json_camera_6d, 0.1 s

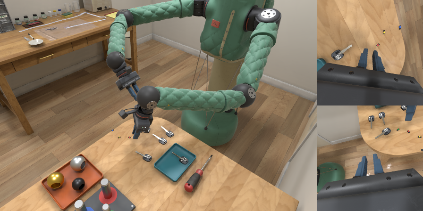R -100 -41 1044, 52 85 12, -65 48 -59, 18. L -99 123 898, -30 73 61, -21 -68 70, 15. Camera 726, 3 -76 -65
{"right": {"position": [-0.100, -0.041, 1.044], "rotation": [0.557, -0.227, -0.799, -0.649, 0.482, -0.589], "gripper": 0.018}, "left": {"position": [-0.099, 0.123, 0.898], "rotation": [-0.932, -0.082, -0.354, -0.208, -0.678, 0.705], "gripper": 0.015}}

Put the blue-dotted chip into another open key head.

{"right": {"position": [-0.100, -0.041, 1.044], "rotation": [0.558, -0.226, -0.799, -0.648, 0.482, -0.589], "gripper": 0.018}, "left": {"position": [-0.146, 0.107, 0.915], "rotation": [-0.876, 0.046, -0.480, -0.400, -0.624, 0.671], "gripper": 0.015}}
